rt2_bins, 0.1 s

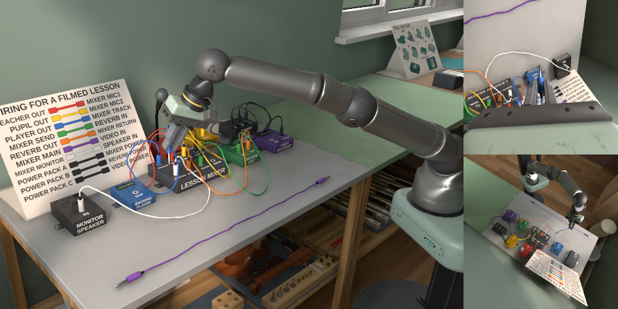R 818 -73 219, 42 -17 -89, 89 28 37, 13. Base. Camera 994 938 687, -28 -86 -43, -95 30 3

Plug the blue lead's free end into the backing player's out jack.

0 131 116 128 117 128 137 254 128 128 128
